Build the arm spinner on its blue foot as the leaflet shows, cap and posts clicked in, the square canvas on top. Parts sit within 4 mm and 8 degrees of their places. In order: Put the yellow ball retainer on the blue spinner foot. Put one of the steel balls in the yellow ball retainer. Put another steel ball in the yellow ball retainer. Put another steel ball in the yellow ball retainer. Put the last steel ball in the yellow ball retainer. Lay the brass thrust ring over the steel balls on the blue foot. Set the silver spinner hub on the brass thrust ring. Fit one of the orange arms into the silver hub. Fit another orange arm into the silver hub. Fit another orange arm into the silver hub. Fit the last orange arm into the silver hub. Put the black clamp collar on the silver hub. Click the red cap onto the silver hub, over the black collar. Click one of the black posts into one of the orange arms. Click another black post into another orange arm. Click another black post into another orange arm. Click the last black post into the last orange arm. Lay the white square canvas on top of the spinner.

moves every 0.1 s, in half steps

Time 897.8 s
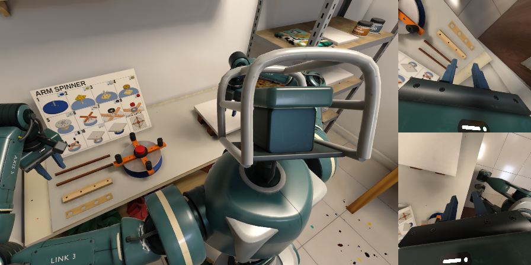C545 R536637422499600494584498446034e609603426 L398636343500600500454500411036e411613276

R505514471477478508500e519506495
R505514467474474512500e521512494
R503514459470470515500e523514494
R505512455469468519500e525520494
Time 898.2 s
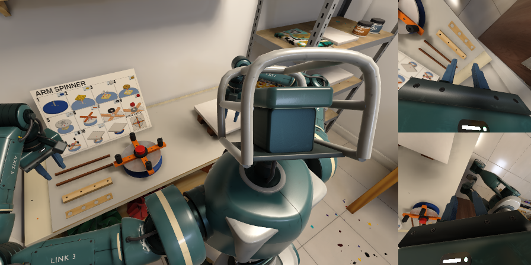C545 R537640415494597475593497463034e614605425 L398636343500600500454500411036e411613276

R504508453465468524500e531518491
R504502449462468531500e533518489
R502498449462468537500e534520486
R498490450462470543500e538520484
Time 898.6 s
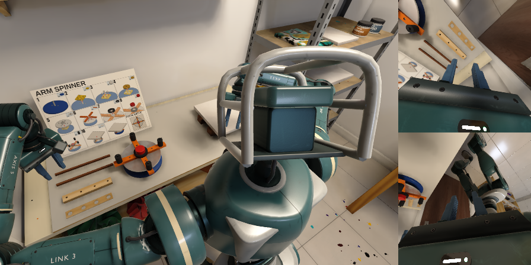C545 R538641404483584449598511486034e620609422 L398636343500600500454500411036e411613276

R496484452461476547500e537522482 Le500496500
R494474454462480553500e541520479
R492466463463486559500e541520477
R489460473466492564500e540524475
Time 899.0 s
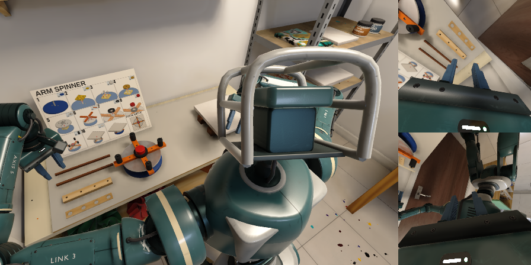C545 R537636395465558426589545493034e628613418 L398636343500600500454500411036e411612276

R487456484471500568500e544520470
R488452498475510569500e541518469
R486450512477520569500e543516465
R488452528481530566500e542516461
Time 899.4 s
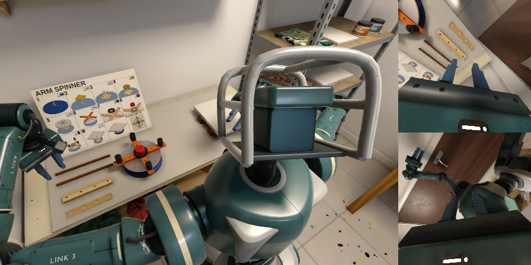C545 R534628394445525420562576480034e637617412 L398636343500600500454500411036e411612276

R491456544486540563500e542514461
R495462558491548558500e540512459
R500472571496554551500e538508459
R506484582501560542500
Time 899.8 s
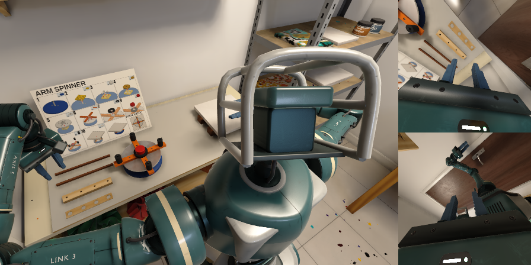C545 R533619403421488440515591462034e645619403 L398636343500600500454500411036e411612276

R515496589503566532500
R523510591504568522500
R531522592506568513500
R537534591507566503500
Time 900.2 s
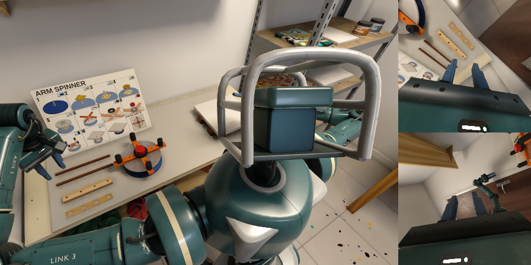C545 R538620424406470486475591468034e652619394 L398636343500600500454500411036e411612276

R545546586507564495500
R551554577506560487500
R558562567505556481500
R560568557504550475500
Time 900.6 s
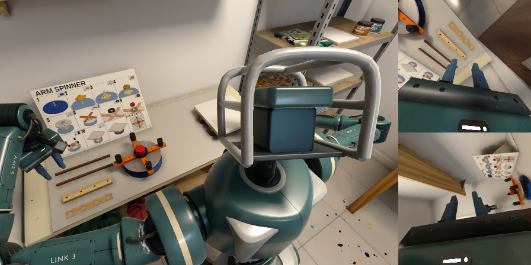C545 R548630441407477527472595484034e657618384 L398636343500600500454500411036e411612276

R560570547501544471500
R561570537499538470500
R561570524499532470500e514488459
R557568515497528470500e509488466
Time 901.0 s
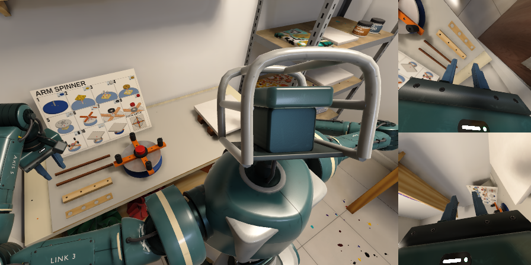C545 R561645449415495553488599490034e660617375 L398636343500600500454500411036e411612276

R554564509495524470500e505488471
R549556502495518472500e506486473
R544550497494514477500
R537544494494510479500
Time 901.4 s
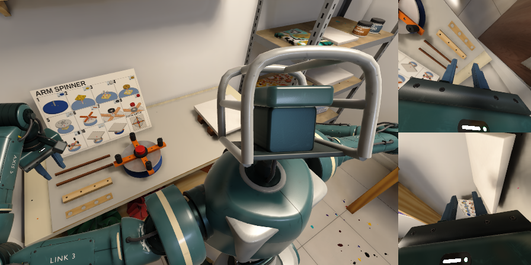C545 R572657450425513564506599487034e661614369 L398636343500600500454500411036e411612276

R531538493495508481500
R525532494495506485500
R519524495496504488500e502492489
R515518495497504492500e501490494
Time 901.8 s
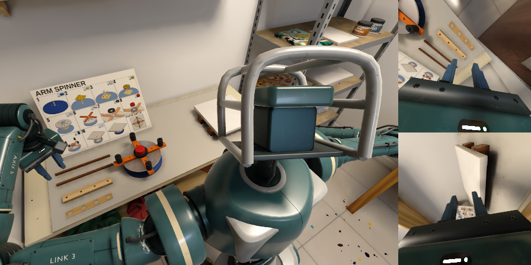C545 R577664448430524567517597483034e662613366 L398636343500600500454500411036e411612276

R510510496
R504502499500500498500
hold
hold
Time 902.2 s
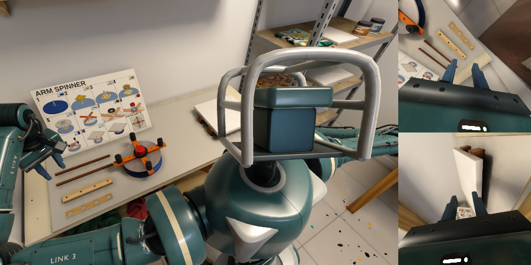C545 R578665448431526568518597482034e662612365 L398636343500600500454500411036e411612276

R494510503505508503530
R489520508510518509500
R486526514514526510500
R491532518514528510500
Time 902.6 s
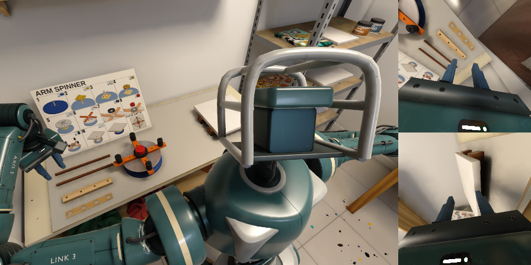C545 R577669450438518576512598486055e661616371 L398636343500600500454500411036e411612276

R489532520512528508500e474518589
R488528524512524508500e467518593
R485518529507514505500e468516574
R481510532502506502500
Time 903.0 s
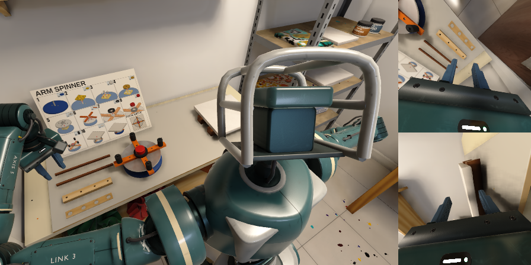C545 R574674455450509586505600492064e655620388 L398636343500600500454500411036e411612276

R481502534
R481502532
R483502529
R486502525
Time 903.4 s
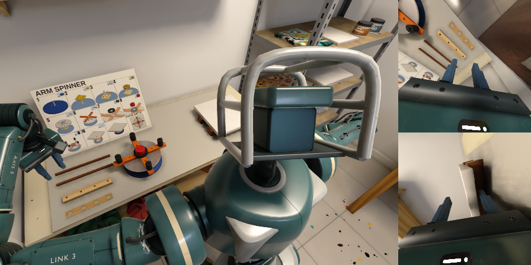C545 R570675461450509586504600492064e651622394 L398636343500600500454500411036e411612276

R492502513
R497500505
hold
R500500500500500500460
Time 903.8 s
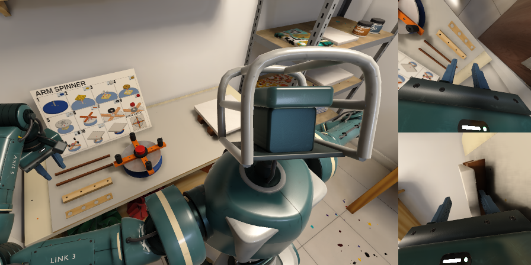C545 R569675463451509586504600492064e650622396 L398636343500600500454500411036e411612276

R500500500500500500460
R500500500500500500460
R500500500500500500460
R500500500500500500466
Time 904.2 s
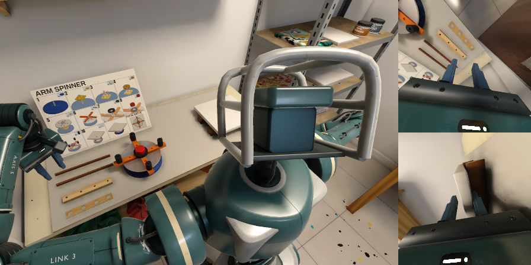C545 R569675463451509586504600492034e650622396 L398636343500600500454500411036e411612276

hold
hold
hold
hold
hold
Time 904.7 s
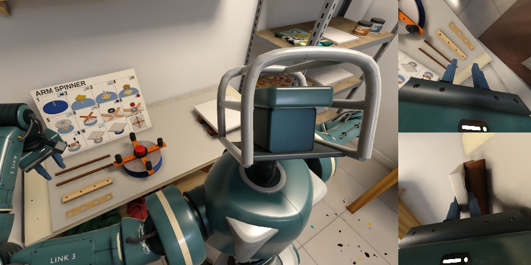C545 R569675463450508586504600493019e650622396 L398636343500600500454500411036e411612276

hold
hold
R502502500
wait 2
R500486500502500502500
R498468498505498503500 L498500500498498502500
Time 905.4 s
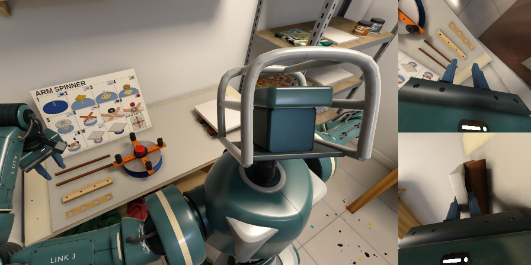C545 R569674463450508586504600493019e651622396 L398636343500600500454500411036e411612276

R487448494509494505500
R473438486510488509500 L500500500500500500500
R447438472510474509500
R422442458507460507500
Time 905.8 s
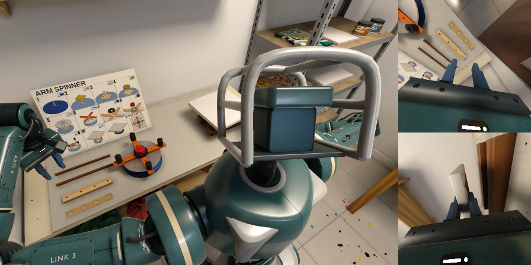C545 R563664460442502581501600498019e653620391 L397636343500600500455500411036e411612276

R402458447505446505500
R395474440503438504500
R393488439500436502500
R395490438500438502500
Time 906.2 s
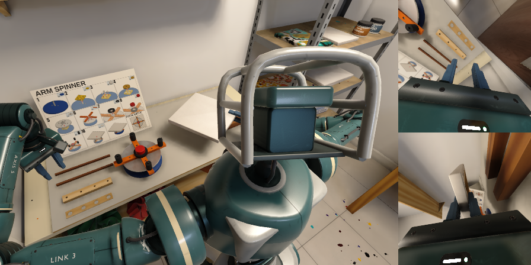C545 R539657447410500544500600500019e650621396 L397636343500600500455500411036e411612276

R395492442500442502500
R394494447498444502500e437508575
R393496453498448502500e422500582
R394496459500454502500e412496580
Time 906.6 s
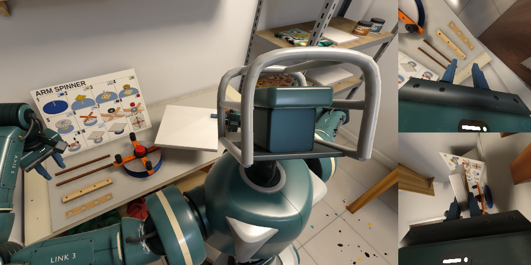C545 R516656436400500505500600501019e638623411 L397636343500600500455500411036e411612276

R395498465498460500500e399492576
R394500471498464500500
R393502477500468500500
R393502481500472502500
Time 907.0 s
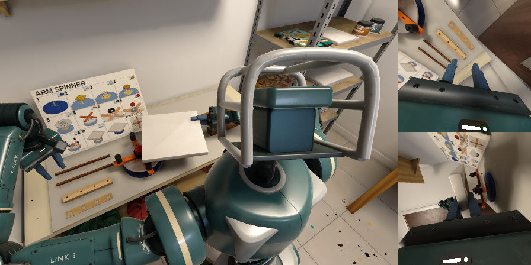C545 R497657431402501481500600501019e615621425 L397636343500600500455500411036e411612276

R394502483498474502500
R392504483498474500500e371494528
R392502483498474500500 Le500498500
R394502485500474500500
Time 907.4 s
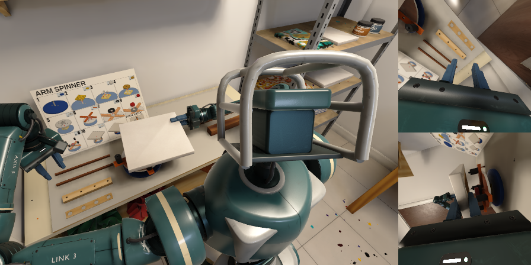C545 R471657427409500459500600500019e588620431 L397635343500600500455500411036e411613276

R405500487500478502500 L500498500
R419506489498482500500
R442500491498488500500
R463500494498492500500
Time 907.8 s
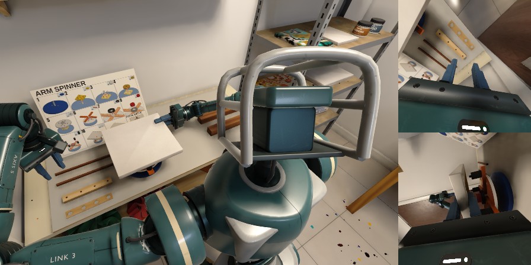C545 R457658424415501448500600501019e566622429 L397636343500600500455500411036e411612276

R482498499
hold
hold
hold
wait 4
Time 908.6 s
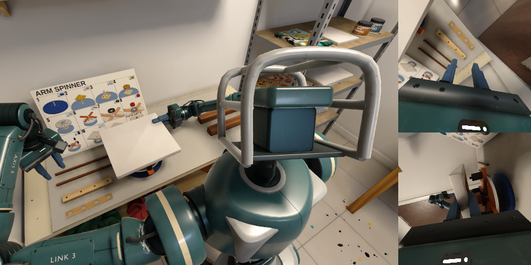C545 R455658424415501447500600501019e563623428 L397636343500600500455500411036e411612276

R499504494496498503500
R498508488495498505500
R498512486
R499510492
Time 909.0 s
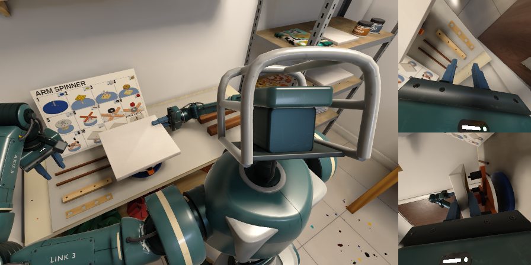C545 R454660422416498446498600499019e562625428 L397636343500600500455500411036e411612276

R501512496
R502512498
R500512500
R500510500
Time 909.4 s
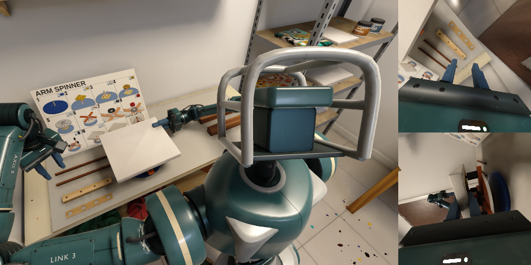C545 R454663422416498446498600499019e562627427 L397636343500600500455500411036e411612276

R500506500
hold
hold
hold
